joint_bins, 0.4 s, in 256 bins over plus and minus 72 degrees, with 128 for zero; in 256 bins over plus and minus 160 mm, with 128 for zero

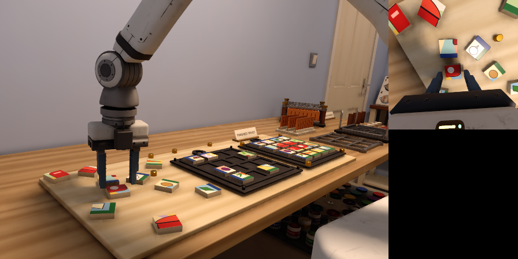R joints -29 43 98 0 38 36, 558 271 45, 1 0 -100, -13 -99 0, 52. Torso joints 537. Base. Camera -15 506 292, 79 -58 -21, -58 -81 6

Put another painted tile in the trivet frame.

128 130 128 128 127 128 120 128 128 128 128
